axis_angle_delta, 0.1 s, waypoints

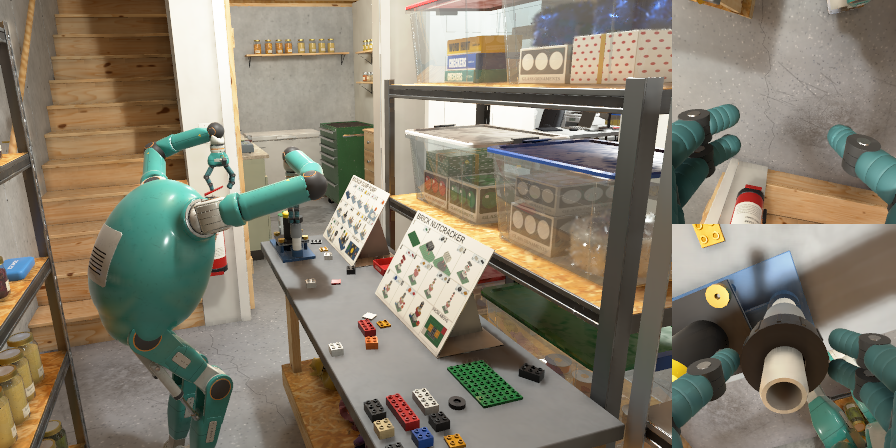R 466 -136 168, -1 1 -100, -65 -76 0, 60, tips 0 -39 145, 12 38 146, -12 38 146. L 387 288 244, -1 0 -100, -98 20 1, 60, tips 0 39 145, 12 -38 147, -12 -38 147. Base. Camera -653 -1703 683, 62 74 -27, 76 -65 -3

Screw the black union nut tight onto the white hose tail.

right position: 0.0 0.0 -0.1; rotation: -0.10 -0.48 0.87 0.1; gripper: 5.4; thumb: 0.0 0.5 0.0; index: 0.0 -0.5 0.0; middle: 0.0 -0.5 0.0
left position: 0.0 0.0 0.0; gripper: 5.9; thumb: 0.0 0.0 0.0; index: 0.0 0.0 0.0; middle: 0.0 -0.1 0.0
base: 0.0 0.0 0.0
